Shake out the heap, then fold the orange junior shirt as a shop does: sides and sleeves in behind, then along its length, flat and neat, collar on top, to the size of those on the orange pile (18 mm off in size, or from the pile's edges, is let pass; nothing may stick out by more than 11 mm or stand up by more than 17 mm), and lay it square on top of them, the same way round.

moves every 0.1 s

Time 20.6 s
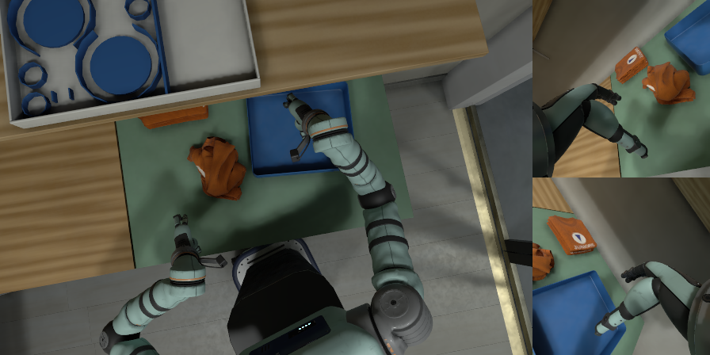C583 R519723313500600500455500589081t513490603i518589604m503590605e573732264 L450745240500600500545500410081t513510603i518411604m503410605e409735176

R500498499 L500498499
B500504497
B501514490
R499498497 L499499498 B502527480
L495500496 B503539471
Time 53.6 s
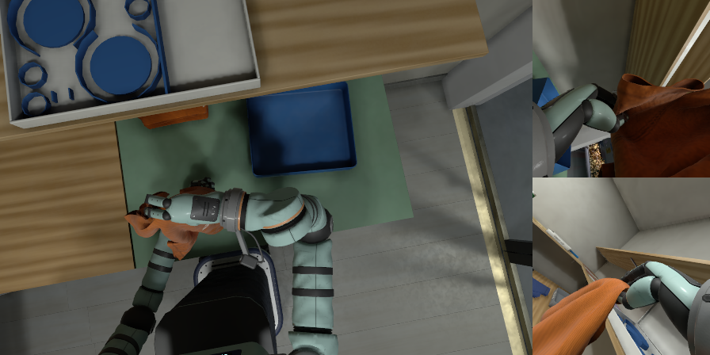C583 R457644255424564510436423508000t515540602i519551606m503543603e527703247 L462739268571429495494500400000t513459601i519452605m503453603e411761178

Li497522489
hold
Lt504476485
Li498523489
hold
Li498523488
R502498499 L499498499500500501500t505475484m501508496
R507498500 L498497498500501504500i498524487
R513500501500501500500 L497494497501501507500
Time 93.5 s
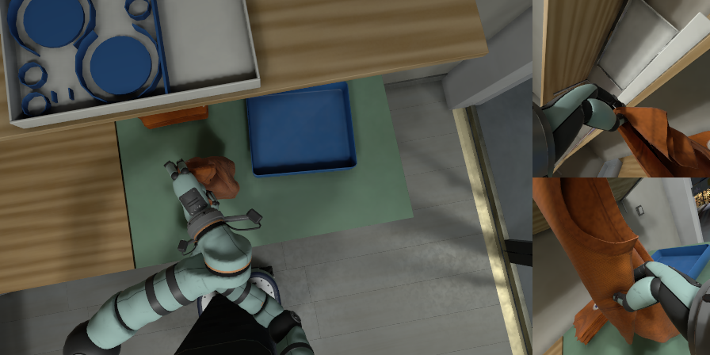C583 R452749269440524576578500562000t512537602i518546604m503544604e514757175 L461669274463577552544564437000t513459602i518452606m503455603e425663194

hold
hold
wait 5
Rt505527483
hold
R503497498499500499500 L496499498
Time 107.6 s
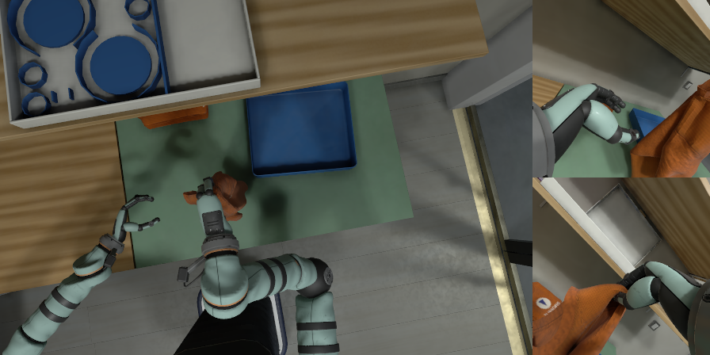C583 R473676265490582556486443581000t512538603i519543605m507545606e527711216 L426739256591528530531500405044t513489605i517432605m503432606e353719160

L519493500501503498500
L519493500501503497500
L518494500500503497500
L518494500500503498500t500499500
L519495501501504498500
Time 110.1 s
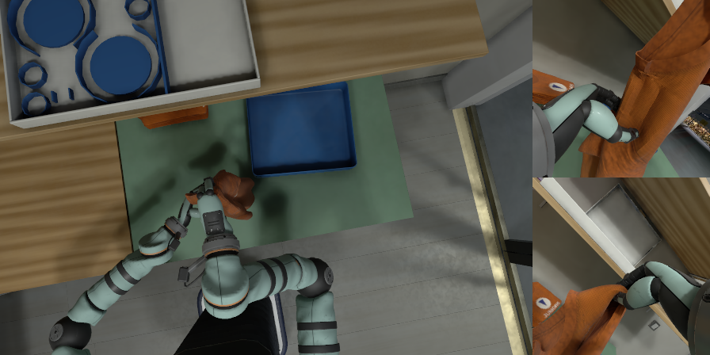C583 R473676265490582556486443581000t512538603i519543605m507545606e527711216 L469738263597517518518500402040t513487605i517434605m504434606e381730179

hold
hold
hold
hold
hold
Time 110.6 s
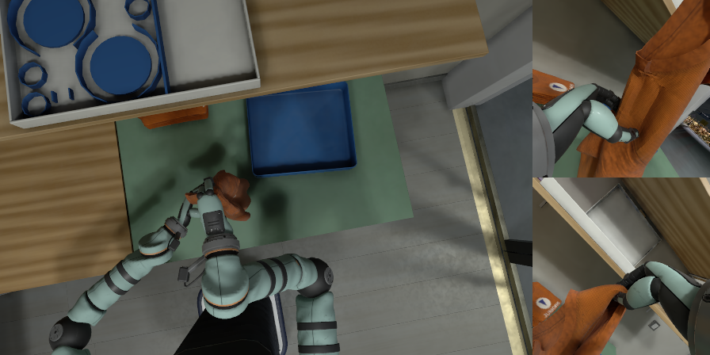C583 R473676265490582556486443581000t512538603i519543605m507545605e527711216 L469738263597517518518500402040t513487605i517434605m504434606e381730179

hold
hold
hold
hold
hold
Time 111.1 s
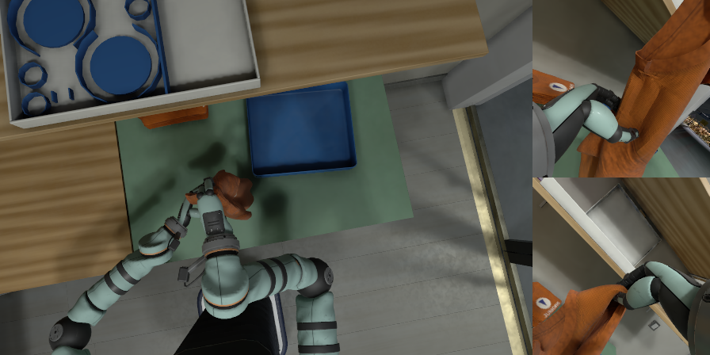C583 R473676265490582556486443581000t512538603i519543605m507545606e527711216 L469738263597517518518500402040t513487605i517434605m504434606e381730179

hold
hold
hold
hold
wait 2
Lt500497500i500503500m500503500
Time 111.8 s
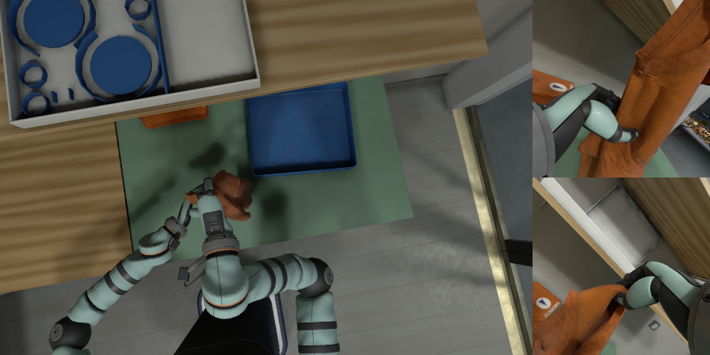C583 R473676265490582556486443581000t512538603i519543605m507545606e527711216 L469738263597517518518500402040t513487605i517434605m504434606e381730179

Lt500491499i500506499m500504499
Lt501479496i500513498m500508498
Lt502472492i500518496m500511497
Lt502477492i500516496m500510497
Lt501489496i500509498m500508499
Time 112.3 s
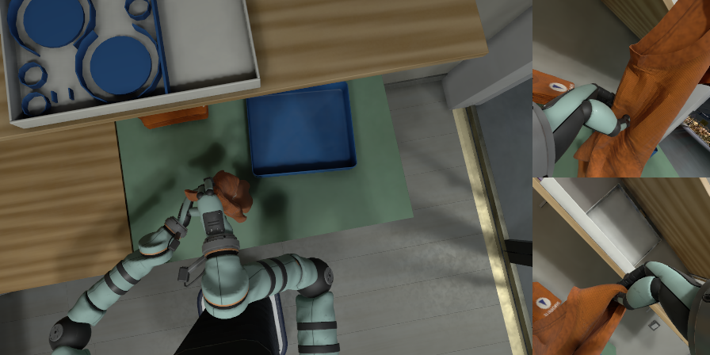C583 R473676265490582556486443581000t512538603i519543605m507545605e527711216 L469738263597517518518500402003t514463600i518450603m504445603e381730179

Lt500499500i500503499m500504500
Lt499503502i500502500m500501501
Lt500499500i500504499m500502500
Lt500499500m500502500
Lt501493498i499507499m500504500
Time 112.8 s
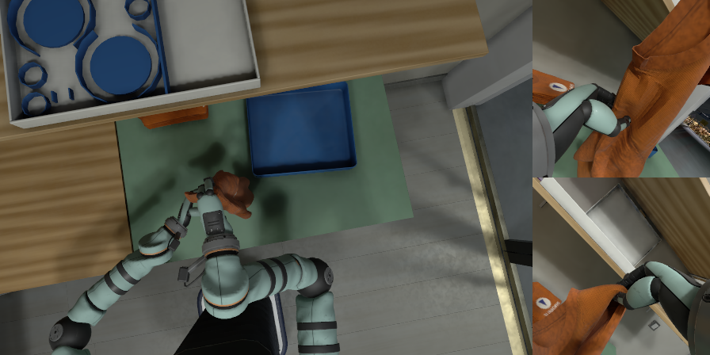C583 R473676265490582556486443581000t512538603i519543605m507545605e527711216 L469738263597517518518500402002t514465601i518451603m504449603e381730179

Lt502484493i499512496m500507498
Lt503479489i499516493m500509497
Lt503476487i499519491m501510496
Lt503475486
Li499520490m501509496
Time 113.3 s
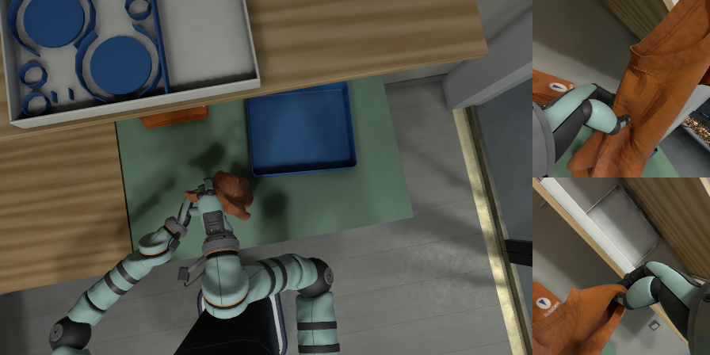C583 R473676265490582556486443581000t512538603i519543605m507545605e527711216 L469738263597517518518500402000t514463601i519451604m504454603e381730179

Lt503475485i498521490m500509496
Lt503475485i498522489
hold
Lt504474485i499523489m500509496
hold
Lt504474484m500510495
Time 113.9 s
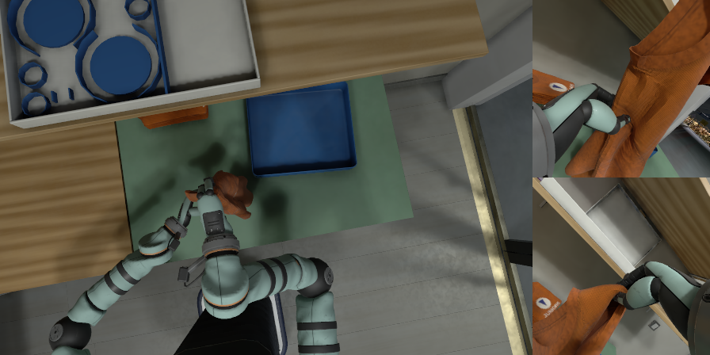C583 R473676265490582556486443581000t512538603i519543605m507545605e527711216 L469738263597517518518500402000t514463602i517451605m504454604e381730179

Lt504473484i499524488
Lm500510495
hold
Lm500511495
L497497498500500501500
L492496497500499503500t504472483
R501499498 L486494495499498506500
R502499498 L480490494499497509500i498524487
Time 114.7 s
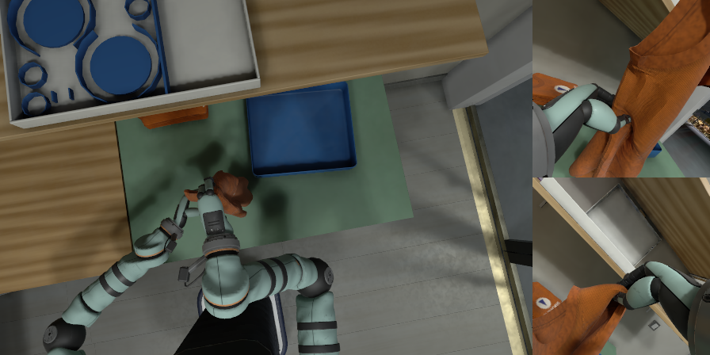C583 R473676265490582556486443581000t512538603i519543605m507545606e527711216 L466738263596521519519501402000t514463602i518451605m507454605e377727178

R502499498 L476487494500496511500
R502500499 L472486493500496513500m497511494
R503500499 L472484492499495514500
R503500498 L473483493499495514500
R503500498 L475483494500495514500i497525487
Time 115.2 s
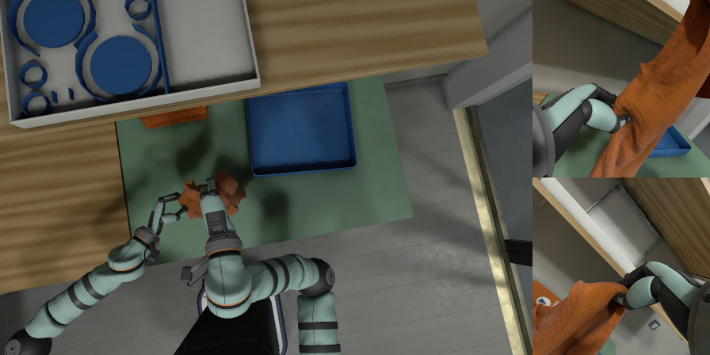C583 R474677265490582556486443581000t512538603i519543605m507545605e529712216 L449731260585545528528506404000t514462602i519451605m502457604e364713176

R503500499 L476482494500495515500m502509495
R503500499 L478481494500496515500
R504500498 L480481494502496514500
R504501498500500501500 L480480494503496514500
R503502498500500502500 L480479495502496514500
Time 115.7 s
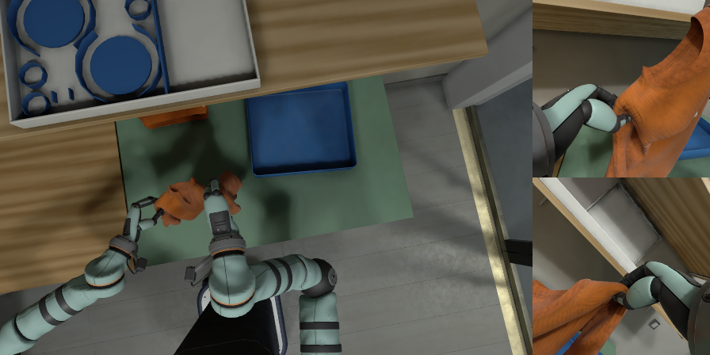C583 R475678265489582556486443581000t512538603i519543605m507545605e530713215 L436722258567565536534517407000t515462602i519451606m507456604e357699173

R503502499 L482478495502496514500e494472497
R503502499500500501500 L483477495503496515500
R503502498500500501500 L484477495503495515500
R504502498500500502500 L486476495502495514500
R504502499 L487475496502496514500
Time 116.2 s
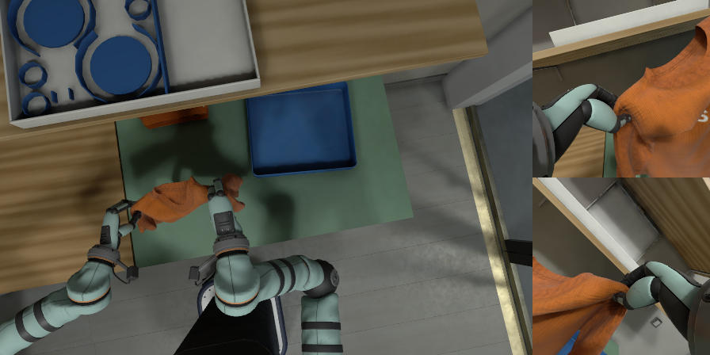C583 R476680265487582556487442581000t512538603i519543605m507545605e532715214 L426711256546577544535530411000t515462602i519451606m507456604e354685171

R504502499499500501500 L489475496503496515500
R504502499499500501500 L491474496504496515500
R503502499500500502500 L492473496504497514500
R504502499 L493473497504498514500
R504502498500500501500 L494472497504499515500e505479500
